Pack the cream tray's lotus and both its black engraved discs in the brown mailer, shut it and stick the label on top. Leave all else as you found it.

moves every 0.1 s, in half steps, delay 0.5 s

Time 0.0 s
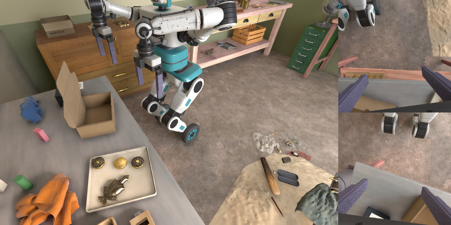C542 R419609483500600500568500426128e392552553 L481617419500600500568500426128e555543432

hold
B500500502
B500500509
B500500517
B500500526
L502500500 B500500535
R502500498 B500500543
B500500549
B500500556
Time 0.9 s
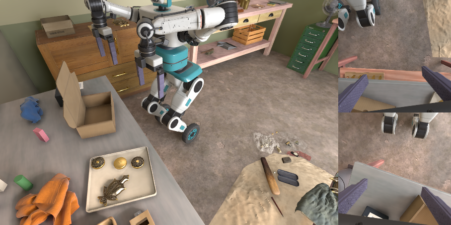C542 R420609482500600500569500427128e392552552 L483617419500600500569500428128e556543433

L502500500 B500500562
B500500568
B500500572
B500500576
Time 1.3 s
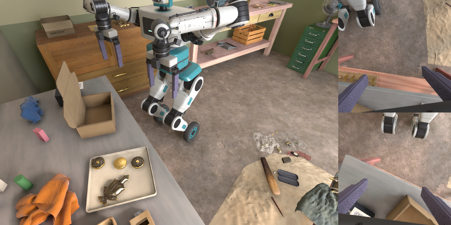C542 R428609472500600500577500436128e393552540 L499617417500600500577500436128e568543438

B500500579
B500500581
B500500581
B500500581
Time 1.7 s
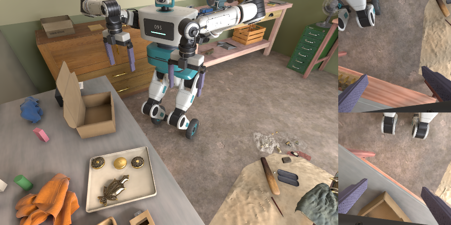C542 R445609459500600500588500452128e397552519 L525617418500600500588500452128e588543452

B500500581
B500500579
B500500576
B500500572
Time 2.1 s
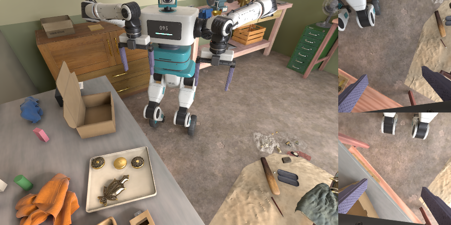C542 R469609447500600500597500474128e407552494 L556617427500600500597500474128e609543474

B500500567
B500500562
B500500556
B500500549
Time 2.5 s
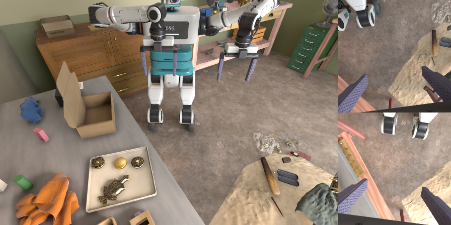C542 R495609441500600500600500499128e424552472 L585617443500600500600500499128e625543502

L500500498 B500500542
B500500534
B500500526
L498500500 B500500518
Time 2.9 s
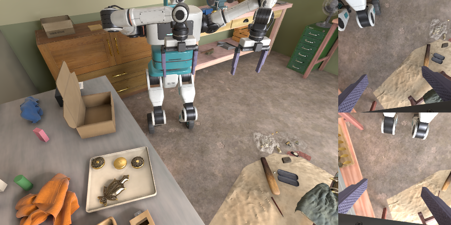C542 R517609441500600500598500519128e442552456 L605617460500600500598500519128e632543527

R498500500 L498500498 B500500509
L498500498 B503500502
B510500499
B519500499
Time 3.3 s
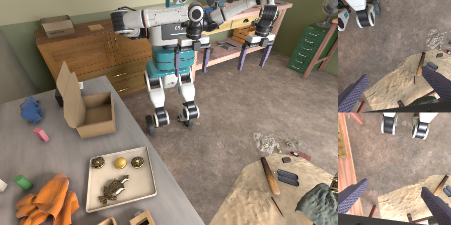C542 R530609443500600500595500530128e455552449 L615617473500600500595500530128e634543544

B529500500
B538500501
B547500500
B553500500
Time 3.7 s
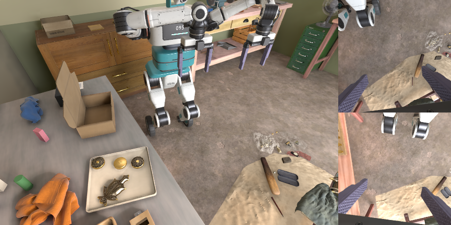C542 R533609443500600500595500532128e459552447 L616617474500600500595500533128e634543548

B559500500
B563500500
R500500498 B566500500
B568500500
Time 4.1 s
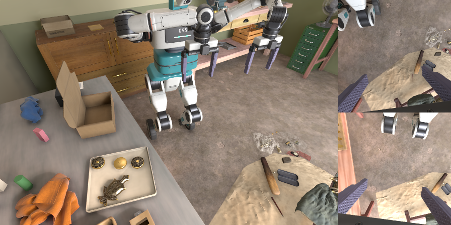C542 R537609430500600500595500532128e462552436 L621617461500600500595500533128e638543537

B568500500
L500500500 B567500500
B565500500
B561500500
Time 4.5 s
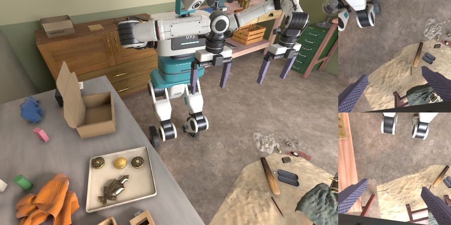C542 R546609405500600500595500532128e470552412 L630617436500600500595500532128e646543512

B555500500
B548500500
B541500500
B533500500
